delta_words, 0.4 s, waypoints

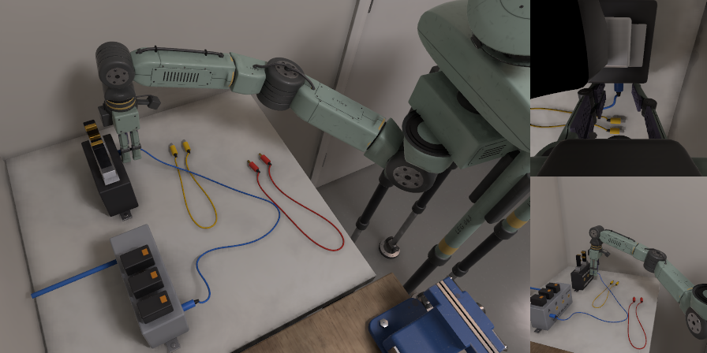R -284 805 645, -9 99 -4, -47 -1 88, 44. Base. Camera 877, 5 81 58, 100 -7 0

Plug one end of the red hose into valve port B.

R right 28 up 32 away 7 cw 4 tipleft 4
